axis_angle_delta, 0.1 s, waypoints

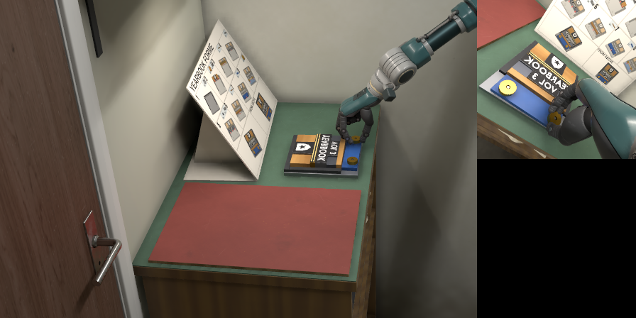R 367 -431 38, 0 1 -100, 99 -12 0, 16, tips 14 29 124, 23 58 125, 7 62 126, -10 41 57, -21 41 52. Base. Camera 476 1348 1096, 9 -85 -52, -99 -6 -9

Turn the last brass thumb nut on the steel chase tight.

position: -0.3 -0.2 -0.2; rotation: -0.01 0.10 -0.99 7.9; gripper: 0.2; thumb: 0.3 1.4 -0.4; index: -0.1 -0.7 -0.3; middle: -0.1 -1.2 -0.5; ring: 0.0 0.0 0.0; little: 0.0 0.0 0.0
base: 0.1 0.0 0.0
